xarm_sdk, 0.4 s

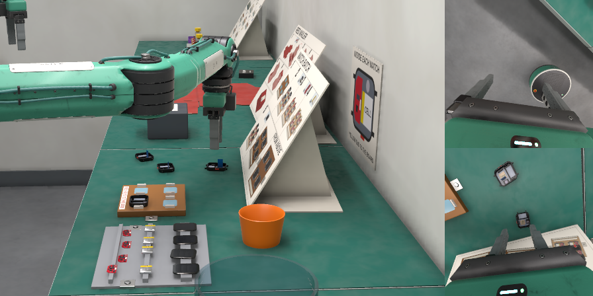R 739 -74 74, 0 0 -100, 57 82 0, 48. L 429 546 240, 0 0 -100, 0 -100 0, 110. Base. Camera 20 -1449 537, 45 84 -30, 88 -47 0
right.set_servo_cartesian([738.6, -73.8, 74.5, -179.9, -0.1, 145.5])
right.set_gripper_position(371)
left.set_servo_cartesian([429.5, 545.7, 240.2, 179.9, 0.1, 0.0])
left.set_gripper_position(850)
base.move(0.0, 0.0, 0.0)

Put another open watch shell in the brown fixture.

right.set_servo_cartesian([747.5, -62.3, 48.4, -180.5, 0.2, 146.2])
left.set_servo_cartesian([429.2, 544.4, 241.5, 180.0, 0.1, 0.0])
